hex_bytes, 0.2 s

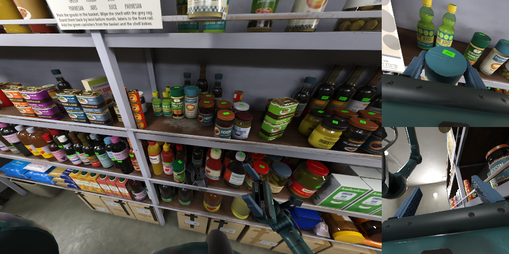R 171 356 221, -62 -75 24, 34 1 94, 100. L 30 -165 315, 18 22 96, 98 0 -19, 69. Base. Head 10 35. Camera 1439, 0 57 82, 100 0 0

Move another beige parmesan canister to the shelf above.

80080080080080080017493685789D8038047F0747800800800800800
